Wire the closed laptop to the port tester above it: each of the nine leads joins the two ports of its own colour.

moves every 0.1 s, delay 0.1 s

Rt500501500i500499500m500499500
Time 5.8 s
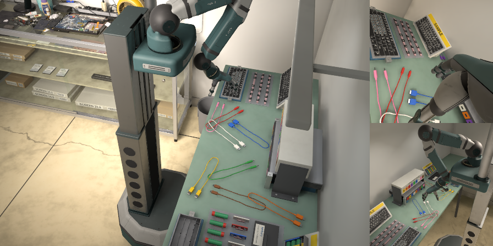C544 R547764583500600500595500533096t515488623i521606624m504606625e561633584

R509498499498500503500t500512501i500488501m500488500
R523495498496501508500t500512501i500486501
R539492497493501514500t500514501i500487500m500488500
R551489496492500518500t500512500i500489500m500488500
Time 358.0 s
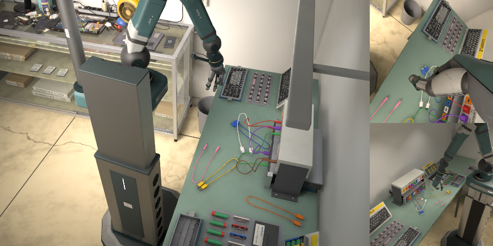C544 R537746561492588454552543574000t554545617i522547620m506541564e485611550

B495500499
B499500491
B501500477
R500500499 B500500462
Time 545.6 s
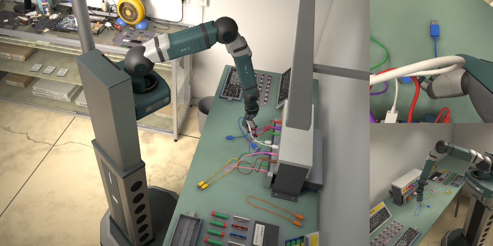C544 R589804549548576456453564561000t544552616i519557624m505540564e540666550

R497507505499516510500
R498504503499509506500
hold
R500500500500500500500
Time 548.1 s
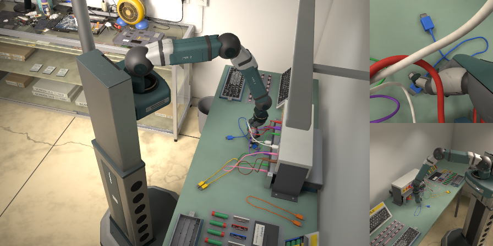C544 R591813543530580448460560569000t558548615i520545620m505540564e543679546

Rt484507502
Rt484507501
Rt484507501
R500501500i501499499
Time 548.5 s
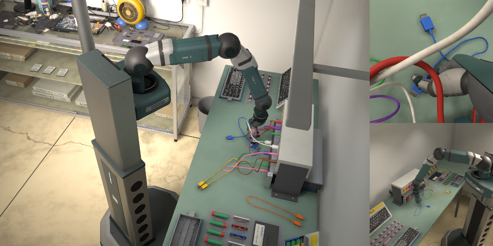C544 R591812543530580448460560569000t551549616i520546620m505540564e543679546

hold
Rt486506501i501498498
Rt487505502i500498499
hold
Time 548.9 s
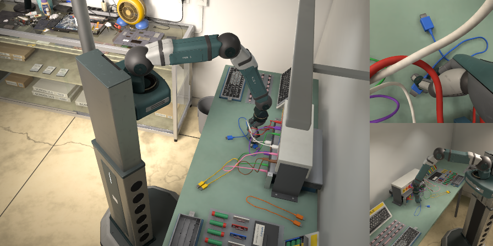C544 R591812543530580448460560569000t553549615i521546619m505540564e543679546

hold
R500497500
R500493500500499500500
R499489503500491500500
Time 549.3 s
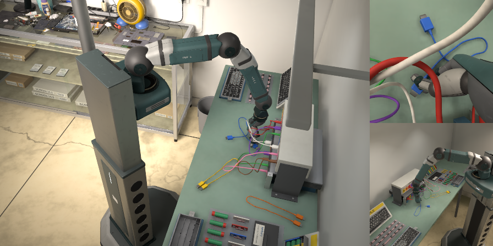C544 R591811543531580448459560568000t552549616i521546620m505540564e543677546

R497487507500482500500
R496487509500476500500
R497488509500472500500
R501488507500470500500
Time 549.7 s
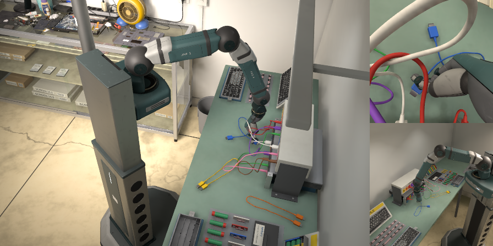C544 R591806547545580461439560552000t552549616i521546620m505540564e542671548

R507487504500471500500
R513486501500476500500
R516487498500482500500
R515490497500490500500
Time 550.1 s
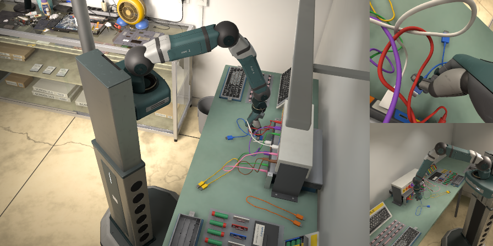C544 R596800548557580479425560527000t552549616i521546620m505540564e541667547

R511493497
R507496498
R502498499500501500500
hold
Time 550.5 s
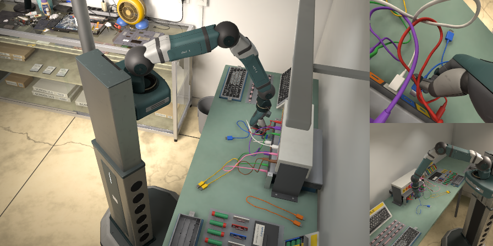C544 R599798547557580481424560525000t552549616i521546620m505540564e541667547

hold
R503500499
R506500498
R506500497
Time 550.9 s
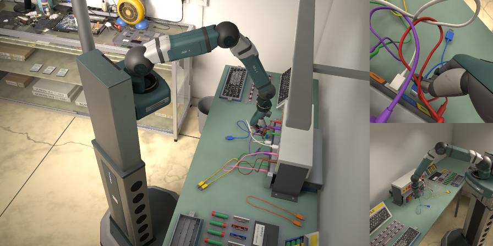C544 R600798547557580481424560526000t552549616i521546620m505540564e541668546

R504500498
R504500499
R504500499
R504500499
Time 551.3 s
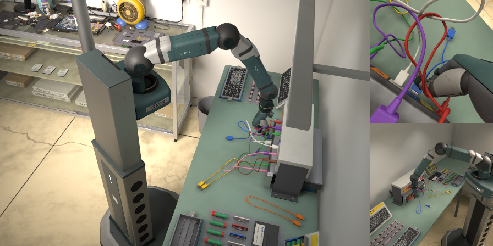C544 R602798546557580481424560526000t552549616i521546620m505540564e542669546

R505500499500499499500
R504500498501499495500
R503499498501498490500
R503499499501497488500
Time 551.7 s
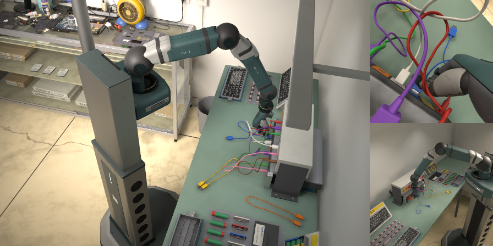C544 R602798546562576482428565525000t552550615i521548620m505540564e541667546

R504499499501497488500
R505500498501497488500
R506500498500496490500
R507499498500495493500
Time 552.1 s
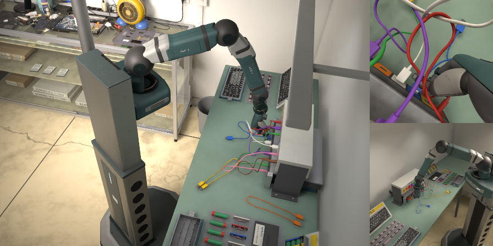C544 R602798546574565486438575523000t552552614i521549621m505540564e540664545

R509499498499495496500
R510499498499494498500
R511499498499495499500
R511498498499496499500
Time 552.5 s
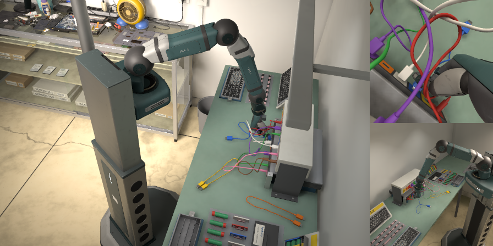C544 R603798546576564489438576519000t552553614i521551622m505540564e540664545

hold
hold
hold
R512499499499497498500
R513499499499496498500
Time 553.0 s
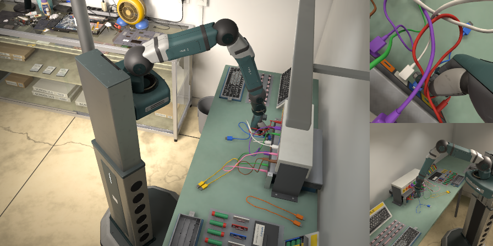C544 R603797546576564490438576518000t552554614i521551622m505540564e540664545

R514498499499495498500
R515498500499495499500
R516498499499495498500
R516499499499494498500
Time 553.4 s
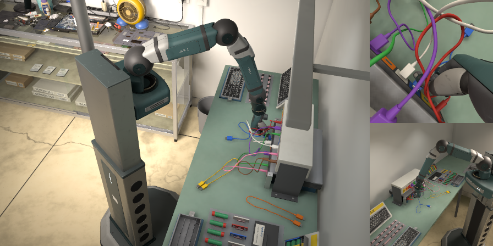C544 R603797546576565493436576514000t552555613i521552622m505540564e540664545

R517499498499494498500
R518499498499495498500t484493507
Rt484492507i500495498
hold
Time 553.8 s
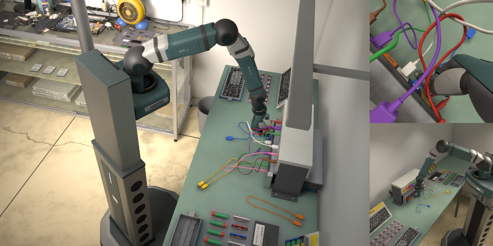C544 R603797546576565495436576510000t552557612i521553622m505540564e540664544

Rt485492507
hold
Rt485492507
Rt489498504i500498499
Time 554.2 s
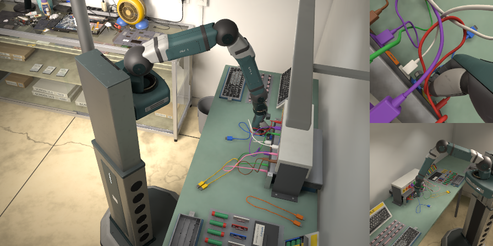C544 R604797546576565496436576510000t551556611i520552621m505540564e540664544

R510501499t493498503
R505501500
R501502501t493498503
R498502501i501498500
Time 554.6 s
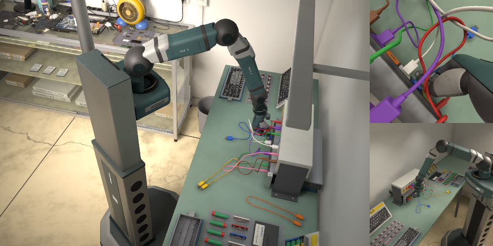C544 R604797546577564496437577510000t551556611i519551621m505540564e540664544

R498501501t491498504
hold
hold
hold
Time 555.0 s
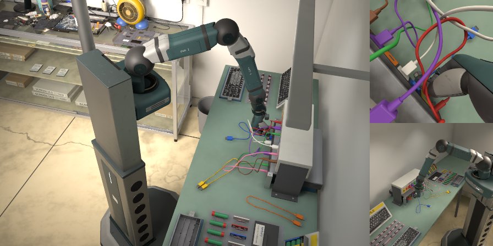C544 R603797546577563497437577509000t552554612i520549621m505540564e540663545

Rt503494502
Rt501494503
Rt501494503
Rt502494503
Rt502494503
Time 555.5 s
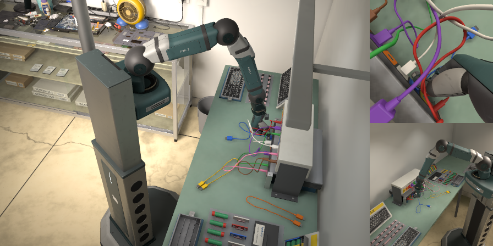C544 R603797547577563497437577509000t555550613i520549621m505540564e540663545

Rt502494502
Rt502497501
Rt503499499
Rt503501498
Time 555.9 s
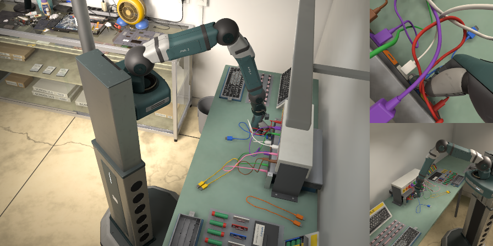C544 R603797547577563497437577509000t558545615i520549621m505540564e540663545

Rt503501498
R499500499t503501498
Rt503501498
Rt503501498
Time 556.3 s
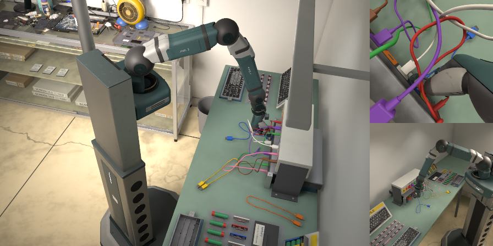C544 R603797547577563497437577509000t561547612i520549621m505540564e540663545

Rt506500497
R499497500t510500496
R498494501t512500494
R493491503500499500500t508500497
R486491507t499500501
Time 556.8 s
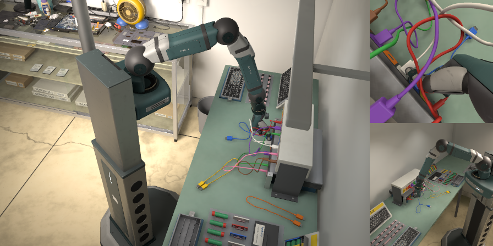C544 R603796547577563497437577509000t572547607i520550621m505540564e539661545

R478493513501504503500t491501505
R472496517503511507500t487502506
R468499522504520510500t488502505
R467501525504528511500t492502503
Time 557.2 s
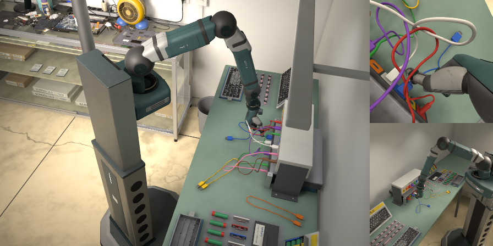C544 R592793552573568491434573517000t563548613i520550621m505540564e536656550

R472501524503533510500t495501501
R479502521502536508500t497501500
R485503518502536506500
R488503516501537504500
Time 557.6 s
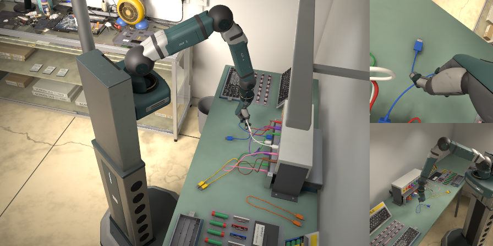C544 R581794561551577463442563552000t556549614i520550621m505540564e535656558

R489503515501537504500
R490503513500537503500
R492504510500538503500
R494504507500538502500
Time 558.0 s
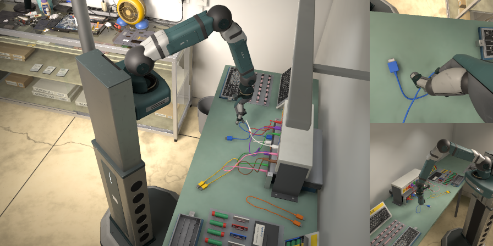C544 R575796566521580444475560576000t555550614i520550621m505540564e535659561

R495504504500538501500
R496504501500537500500
R497504498500537500500
R497504497500538500500
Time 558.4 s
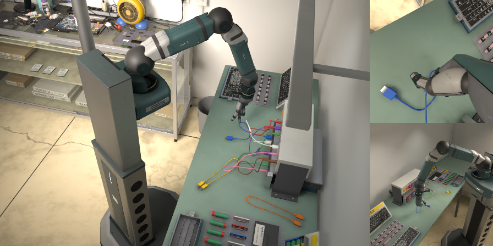C544 R571798567483580442523560576000t555550614i520550621m505540564e536661560

R497504497500538500500
R497504497500537500500
R497504496500537500500
R497504495500537500500
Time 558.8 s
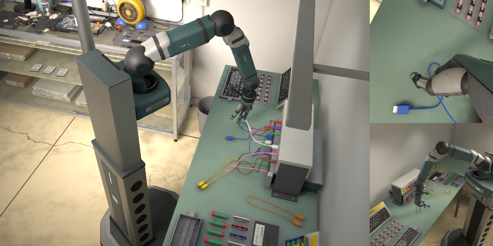C544 R569799566454580460560560553000t555550614i520550621m505540564e537662557

R497504495500537499500
R496504495500536499500
R496504496500531500500
R497503497500524500500
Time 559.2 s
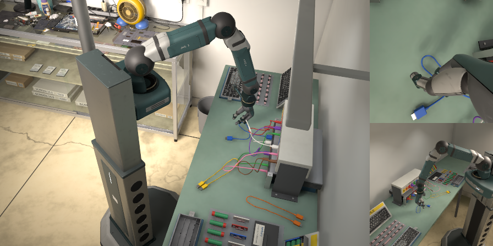C544 R567801565441580488578560516000t555550614i520550621m505540564e538662554

R498501498500514500500
R499500499
hold
hold
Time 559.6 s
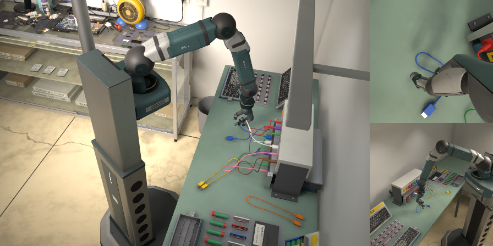C544 R566801565440580495580560506000t555550614i520550621m505540564e538662553

B496500500
B483500500
B467500500
B455500499
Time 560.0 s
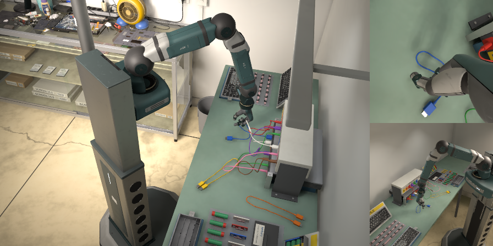C544 R563802563440580495579560507000t555550614i520550621m505540564e533662549

B452500498
B458500498
B471500498
hold
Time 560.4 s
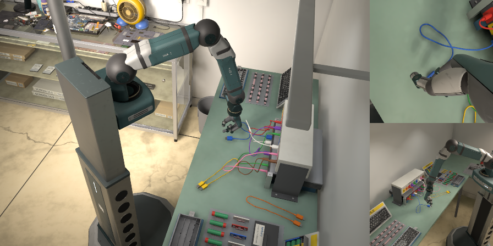C544 R548801550440580495580560507000t555550614i520550621m505540564e519662538

hold
hold
hold
hold
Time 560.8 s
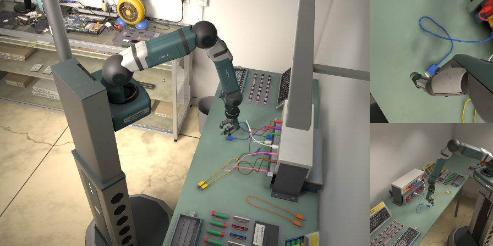C544 R547802549440580495580560506000t555550614i520550621m505540564e519662538

hold
hold
hold
hold
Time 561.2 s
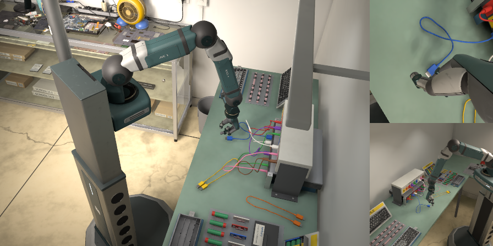C544 R547802549440580495580560506000t555550614i520550621m505540564e519662538

Rt497501501i500499500
Rt503498500i500496499
hold
Ri500497499
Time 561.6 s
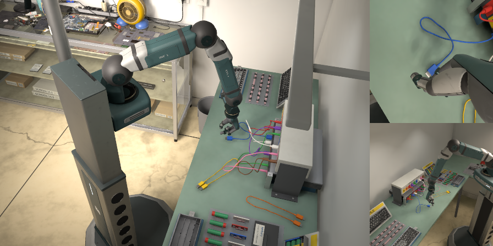C544 R547801549440580495580560507000t556549615i520547621m505540564e519662538

hold
hold
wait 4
R507503498500502500500
R514507496500505500500
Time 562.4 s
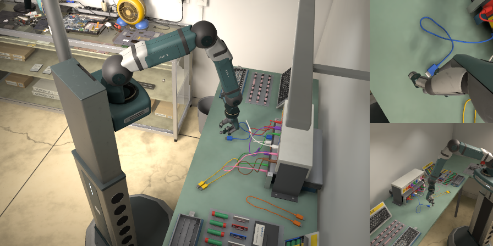C544 R549802549440580496580560505000t558548614i520545620m505540564e520663537

R520510493500507500500
R523512492500507500500
R520514494500507500500
R514515496500505500500
